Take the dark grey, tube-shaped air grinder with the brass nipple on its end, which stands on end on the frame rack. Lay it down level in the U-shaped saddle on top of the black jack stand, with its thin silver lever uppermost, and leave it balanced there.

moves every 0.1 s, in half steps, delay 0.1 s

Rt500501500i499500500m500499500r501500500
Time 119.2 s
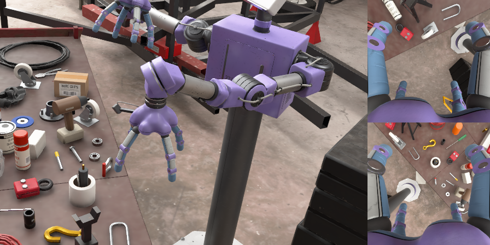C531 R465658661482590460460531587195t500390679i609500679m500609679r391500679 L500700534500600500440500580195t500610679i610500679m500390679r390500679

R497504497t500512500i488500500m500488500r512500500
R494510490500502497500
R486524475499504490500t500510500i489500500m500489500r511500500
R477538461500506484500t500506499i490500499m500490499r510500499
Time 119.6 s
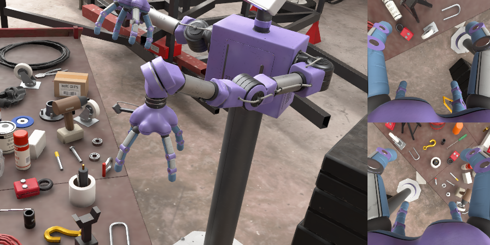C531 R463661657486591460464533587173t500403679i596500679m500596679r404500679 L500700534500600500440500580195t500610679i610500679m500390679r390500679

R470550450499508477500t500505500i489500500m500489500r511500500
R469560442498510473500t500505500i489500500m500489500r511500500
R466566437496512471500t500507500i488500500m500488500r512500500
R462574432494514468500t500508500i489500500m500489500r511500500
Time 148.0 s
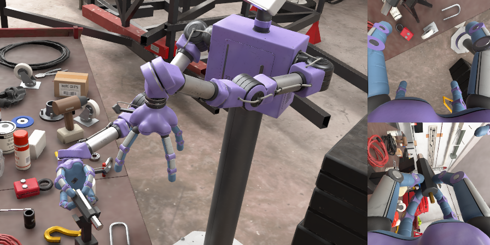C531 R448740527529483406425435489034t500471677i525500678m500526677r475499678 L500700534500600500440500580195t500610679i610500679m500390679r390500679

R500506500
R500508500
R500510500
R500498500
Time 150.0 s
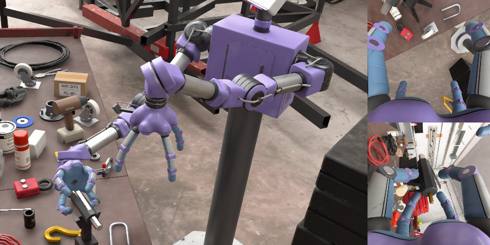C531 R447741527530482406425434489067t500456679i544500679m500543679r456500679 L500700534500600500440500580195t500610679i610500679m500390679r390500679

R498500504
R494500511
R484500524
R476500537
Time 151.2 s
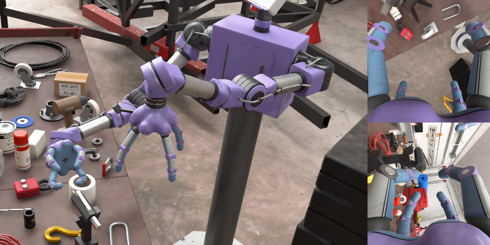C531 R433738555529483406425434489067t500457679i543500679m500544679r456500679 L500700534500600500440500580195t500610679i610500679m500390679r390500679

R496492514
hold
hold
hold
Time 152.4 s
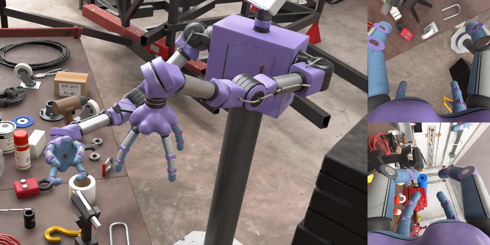C531 R433737556529482406425435489067t500457679i543500679m500544679r456500679 L500700534500600500440500580195t500610679i610500679m500390679r390500679

done
